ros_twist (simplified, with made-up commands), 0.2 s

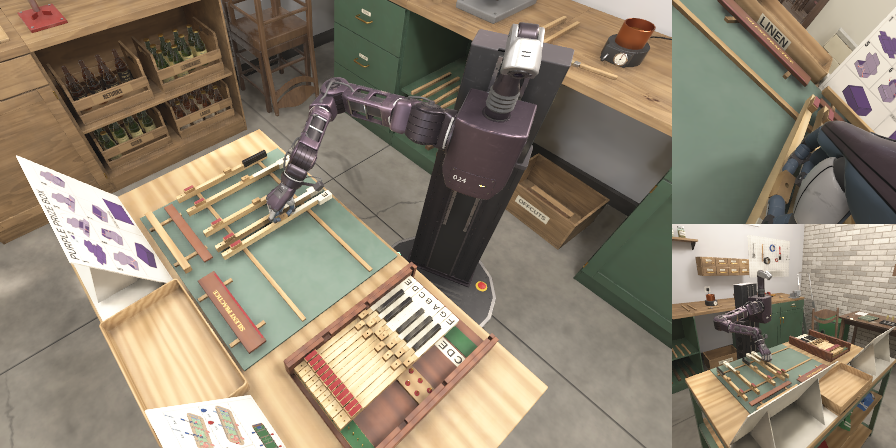R 351 -466 37, 0 0 -100, 91 -41 0, 12, tips 14 21 91, 14 55 92, 6 37 62, -8 34 55, -18 33 50. Base. Camera 967 8 967, -56 -27 -78, -44 90 0

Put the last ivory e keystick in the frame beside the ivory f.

twist: {linear: {x: 0.000, y: 0.000, z: 0.000}, angular: {x: 0.00, y: 0.00, z: 0.00}}
gripper: {position: 0.000}
thumb: {thumb_x: -0.005, thumb_y: 0.001, thumb_z: -0.003}
index: {index_x: 0.005, index_y: -0.033, index_z: -0.008}
middle: {middle_x: 0.000, middle_y: 0.001, middle_z: -0.010}
ring: {ring_x: 0.000, ring_y: 0.003, ring_z: -0.006}
little: {little_x: -0.002, little_y: 0.000, little_z: -0.006}
cmd_vel: {linear: {x: 0.000, y: 0.000}, angular: {z: 0.00}}
